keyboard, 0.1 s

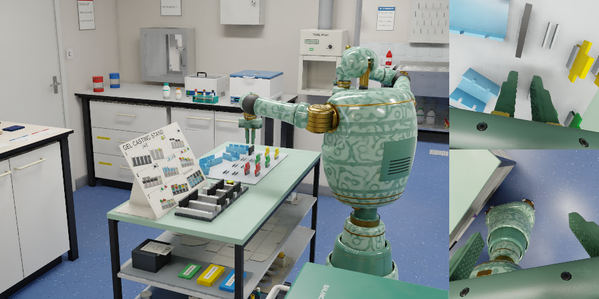R 598 505 2466, 0 100 0, 86 0 50, 110. L 129 651 2405, 1 100 0, 91 -1 -41, 18. Base. Camera 741, 0 28 96, 100 0 0

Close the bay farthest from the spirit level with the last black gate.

L> d3 f3 w15
